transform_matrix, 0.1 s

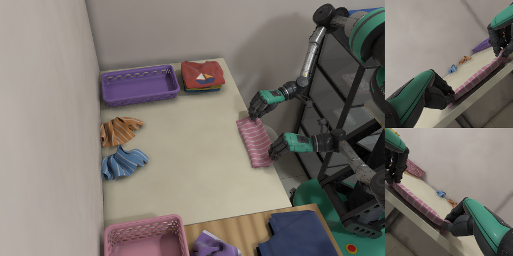R 469 -220 796, 63 12 -77, 75 16 64, 0, tips 13 39 125, 19 52 126, 4 52 126, -13 47 121, -28 49 110. L 468 -29 798, 63 -15 -77, -74 18 -64, 0, tips 15 -38 125, 21 -50 126, 4 -49 126, -13 -47 122, -27 -49 109. Base. Camera 926 780 1772, -15 -70 -69, -98 20 0
right matrix: -0.203 0.749 0.630 0.469 0.979 0.164 0.120 -0.220 -0.013 0.642 -0.767 0.796; gripper: 0.000; thumb: 0.013 0.039 0.125; index: 0.019 0.052 0.126; middle: 0.004 0.052 0.126; ring: -0.013 0.047 0.121; little: -0.028 0.049 0.110
left matrix: -0.238 -0.743 0.625 0.468 -0.971 0.183 -0.152 -0.029 -0.002 -0.644 -0.765 0.798; gripper: 0.000; thumb: 0.015 -0.038 0.125; index: 0.021 -0.050 0.126; middle: 0.004 -0.049 0.126; ring: -0.013 -0.047 0.122; little: -0.027 -0.049 0.109
base: 0.000 0.000 0.000

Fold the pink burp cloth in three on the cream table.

right matrix: -0.203 0.768 0.607 0.476 0.979 0.171 0.111 -0.221 -0.019 0.617 -0.787 0.805; thumb: 0.017 0.067 0.114; index: 0.019 0.037 0.120; middle: 0.005 0.044 0.122
left matrix: -0.238 -0.765 0.599 0.475 -0.971 0.188 -0.146 -0.030 -0.001 -0.616 -0.787 0.808; thumb: 0.018 -0.065 0.114; index: 0.020 -0.036 0.120; middle: 0.005 -0.041 0.122; ring: -0.013 -0.048 0.122
